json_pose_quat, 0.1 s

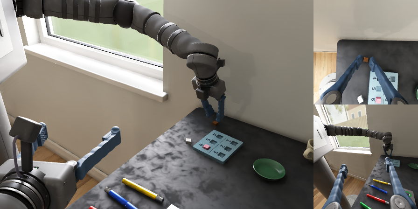R 387 -249 259, 9 99 -13, 100 -9 3, 124. L 702 192 45, 26 29 -92, 73 -68 0, 24. Camera 554 -656 553, -5 87 -49, 100 6 0
{"right": {"position": [0.387, -0.249, 0.259], "rotation": [0.437, -0.546, -0.514, -0.496], "gripper": 0.124}, "left": {"position": [0.702, 0.192, 0.045], "rotation": [0.081, -0.898, -0.393, -0.182], "gripper": 0.024}}

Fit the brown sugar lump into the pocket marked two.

{"left": {"position": [0.710, 0.199, 0.030], "rotation": [0.082, -0.896, -0.396, -0.182], "gripper": 0.032}}
